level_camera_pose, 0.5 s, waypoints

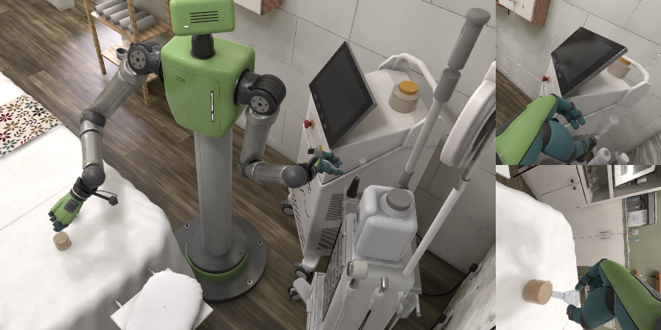R -599 1267 869, -61 78 14, -24 -1 -97, 15, tips 15 26 124, 15 67 125, 6 45 63, -10 43 56, -22 42 51. L 351 1110 1014, 87 48 6, 8 -2 -100, 22, tips 15 -28 125, 23 -65 125, 6 -65 126, -10 -40 66, -21 -39 59. Camera 2124, 3 74 68, 100 -4 0
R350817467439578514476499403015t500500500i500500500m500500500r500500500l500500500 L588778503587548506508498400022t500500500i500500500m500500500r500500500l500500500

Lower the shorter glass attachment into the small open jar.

R347820466435575514478499402000t501511498i501489497 Lm500501500l500500499
